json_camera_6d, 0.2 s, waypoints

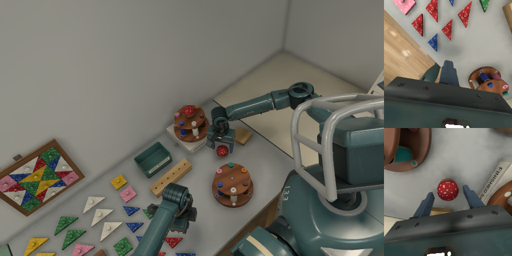R 132 88 1256, 13 63 76, -93 -19 32, 70. L -21 320 952, 11 64 76, 20 -77 61, 0. Base. Camera 1089, -12 -63 -77
{"right": {"position": [0.132, 0.088, 1.256], "rotation": [-0.347, 0.751, -0.562, -0.929, -0.193, 0.316], "gripper": 0.070}, "left": {"position": [-0.021, 0.320, 0.952], "rotation": [-0.973, -0.085, 0.214, 0.201, -0.765, 0.611], "gripper": 0.000}, "base": [0.000, 0.000, 0.000]}

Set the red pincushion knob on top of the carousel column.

{"right": {"position": [0.135, 0.104, 1.274], "rotation": [-0.347, 0.751, -0.563, -0.929, -0.193, 0.315], "gripper": 0.070}, "left": {"position": [-0.021, 0.320, 0.952], "rotation": [-0.973, -0.085, 0.214, 0.201, -0.765, 0.612], "gripper": 0.000}, "base": [0.000, 0.000, 0.000]}
